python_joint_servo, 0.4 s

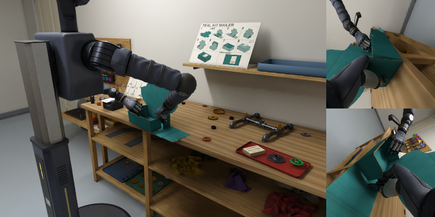R joints 63 45 -102 93 83 -15 -56, 523 -115 829, 43 6 -90, 0 100 6, 0, tips 15 39 124, 21 50 124, 5 53 125, -13 55 121, -27 56 110. L joints 42 48 -79 91 111 -14 -108, 529 127 825, 62 -19 -76, 12 98 -14, 19, tips 20 -38 124, 21 -72 125, 4 -71 124, -13 -68 120, -27 -70 109. Torso joints 775. Base. Camera -461 -1004 1381, 70 64 -33, 67 -74 -1
right.servo_j([1.099, 0.783, -1.775, 1.625, 1.453, -0.270, -0.973])
right.gripper.move(0.000)
right.move_thumb(0.015, 0.039, 0.124)
right.move_index(0.021, 0.050, 0.124)
right.move_middle(0.005, 0.053, 0.125)
right.move_ring(-0.013, 0.055, 0.121)
right.move_little(-0.027, 0.056, 0.110)
left.servo_j([0.732, 0.841, -1.375, 1.590, 1.929, -0.247, -1.891])
left.gripper.move(0.019)
left.move_thumb(0.020, -0.038, 0.124)
left.move_index(0.021, -0.072, 0.125)
left.move_middle(0.004, -0.071, 0.124)
left.move_ring(-0.013, -0.068, 0.120)
left.move_little(-0.027, -0.070, 0.109)
torso.move(0.775)
base.move(0.000, 0.000, 0.000)

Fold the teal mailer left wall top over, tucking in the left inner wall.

right.servo_j([1.092, 0.784, -1.775, 1.619, 1.453, -0.263, -0.971])
right.move_thumb(0.025, 0.069, 0.109)
right.move_index(0.019, 0.032, 0.115)
right.move_middle(0.005, 0.046, 0.121)
right.move_ring(-0.011, 0.048, 0.117)
right.move_little(-0.027, 0.054, 0.109)
left.servo_j([0.440, 0.770, -0.962, 1.490, 2.246, -0.476, -2.288])
left.gripper.move(0.005)
left.move_thumb(0.023, -0.070, 0.108)
left.move_index(0.021, -0.057, 0.121)
left.move_middle(0.004, -0.061, 0.121)
left.move_ring(-0.012, -0.060, 0.117)
left.move_little(-0.027, -0.069, 0.109)
